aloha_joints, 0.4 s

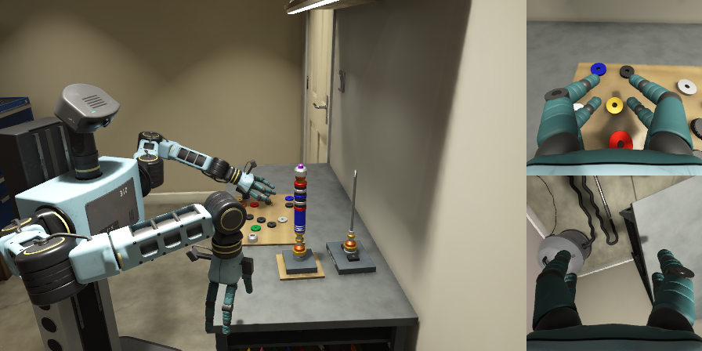R joints 107 35 -95 81 -77 97 136, 529 -173 108, 0 0 -100, 0 100 0, 112, tips 19 -66 131, 19 66 131, -19 66 131, -19 -66 131. L joints 84 129 -98 136 -149 33 -27, 400 523 55, 81 31 -50, 36 -93 0, 38, tips 19 27 131, 19 -27 131, -19 -27 131, -19 27 131. Torso joints 489. Base. Camera 810 -774 658, -30 88 -36, 95 31 -2
[1.457, 2.244, -1.706, 2.380, -2.595, 0.567, -0.479, 0.34, 0.019, 0.027, 0.131, 0.019, -0.027, 0.131, -0.019, -0.027, 0.131, -0.019, 0.027, 0.131, 1.876, 0.616, -1.665, 1.419, -1.337, 1.690, 2.375, 1.00, 0.019, -0.066, 0.131, 0.019, 0.066, 0.131, -0.019, 0.066, 0.131, -0.019, -0.066, 0.131, 0.489, 0.000, 0.000, 0.000]

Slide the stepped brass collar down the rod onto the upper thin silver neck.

[1.478, 2.228, -1.770, 2.366, -2.661, 0.564, -0.446, 0.34, 0.019, 0.027, 0.131, 0.019, -0.027, 0.131, -0.019, -0.028, 0.131, -0.019, 0.027, 0.131, 1.876, 0.616, -1.665, 1.419, -1.337, 1.690, 2.375, 1.00, 0.019, -0.066, 0.131, 0.019, 0.066, 0.131, -0.019, 0.066, 0.131, -0.019, -0.066, 0.131, 0.489, 0.000, 0.000, 0.000]
